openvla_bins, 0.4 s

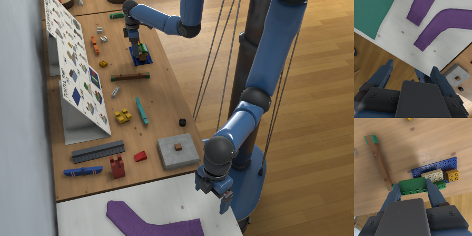R -207 -343 1904, 1 69 72, -16 -71 69, 62. L 103 236 1149, -2 69 73, -64 -57 52, 94. Base. Camera 1258, 2 -69 -73

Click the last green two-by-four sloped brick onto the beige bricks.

131 103 161 128 110 116 142 128 128 128 128 128 128 255 128 128 128
